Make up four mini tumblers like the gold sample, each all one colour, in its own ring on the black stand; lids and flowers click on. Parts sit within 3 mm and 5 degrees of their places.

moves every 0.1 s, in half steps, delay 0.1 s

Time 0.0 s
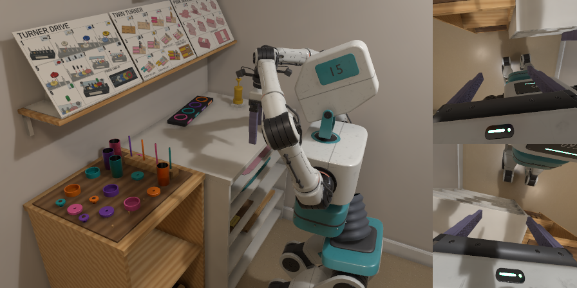C529 R548664603500600500458500409128e611614641 L536648535500600500542500591128e541610466

hold
R500496500 L500496500
R500486500e500486500 L500486500e500486500
R500470500e500468500 L500472500e500468500
R500458500e500458500 L500458500e500458500
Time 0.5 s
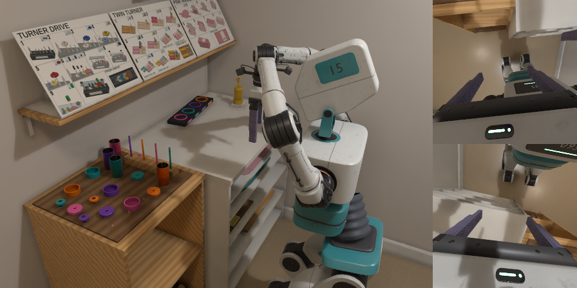C529 R548660603500600500458500409128e611611641 L536644535500600500542500591128e541606466

R500450500e499456497 L500450500e501456503
R500452500e499458497 L500452500e501458503
R500456500e498460499 L500454500e499460502
R500460500e500460500 L500458500e500460500
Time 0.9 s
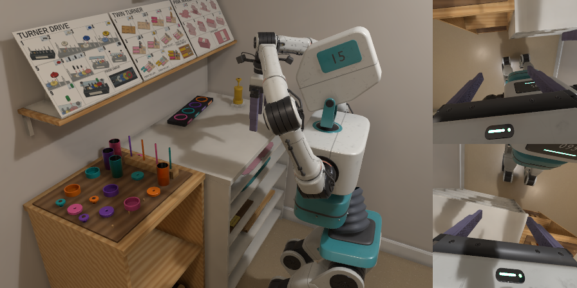C529 R548650603500600500458500409128e611604640 L536635535500600500542500591128e541599466

R500462500e500460500 L500462500e500460500
R500462500e500460500 L500464500e500460500
R500462500e500460500 L500462500e498460499
R500460500e500460500 L500460500e500460500
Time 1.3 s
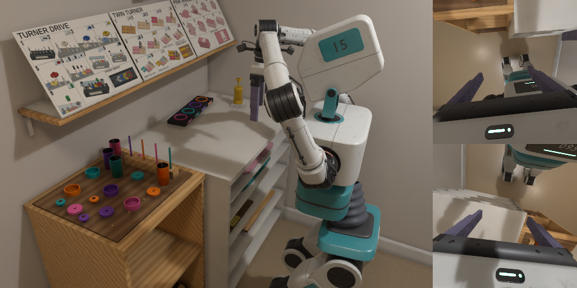C529 R548640603500600500458500409128e610593640 L536625535500600500542500591128e541588466

R500460500e500460500 L500460500e500460500
R500466500e501462503 L500464500e499460497
R500476500e501464504 L500476500e498464495
L500490500
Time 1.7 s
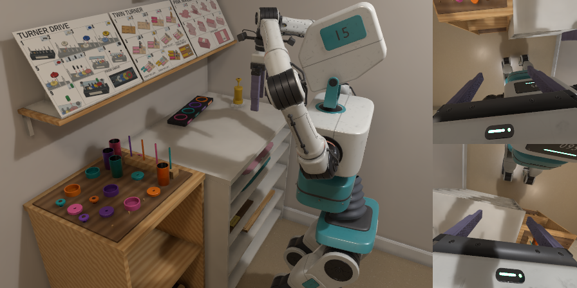C529 R548633603500600500458500409128e611584641 L536617535500600500542500591128e541579466

R500498500
hold
hold
hold
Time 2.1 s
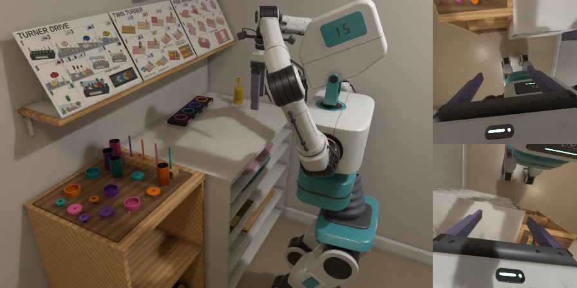C529 R548633603500600500458500409128e611584641 L536617535500600500542500591128e541579466

hold
B501500505
B503500515
B505500527
B508500538
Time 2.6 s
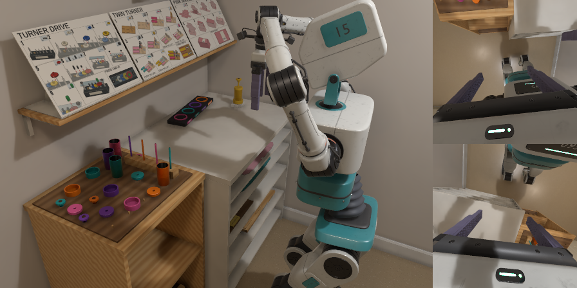C529 R545633602500600500461500408128e605584641 L536617533500600500539500592128e543579463

R498500499 B510500548
B511501556
R499500497 L499500497 B512501563
B514501569
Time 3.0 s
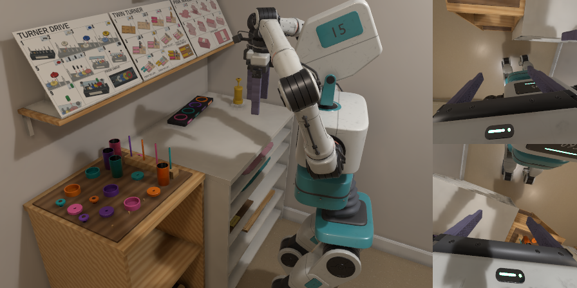C529 R532633592500600500475500403128e583584640 L533617523500600500524500597128e552579454

B515501574
B515501576
B515501576
B515501575
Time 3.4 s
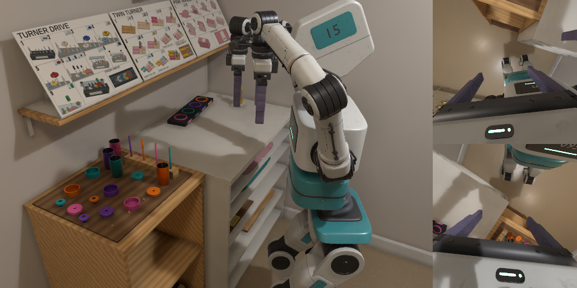C529 R515633574500600500498500400128e553584632 L532617507500600500502500600128e566579444

B514501572
B513501567
B512501561
B511501553
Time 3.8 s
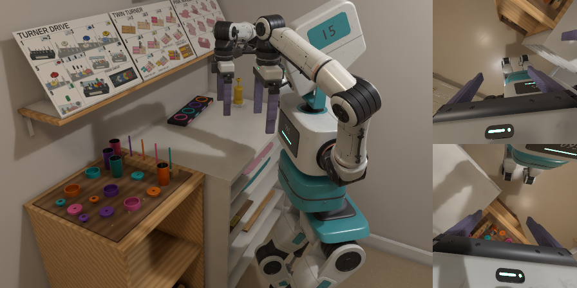C529 R503633554500600500520500402128e528584619 L534617492500600500480500598128e581579438

B509500544
B507500534
B504500523
R499500502 L501500503 B502500511
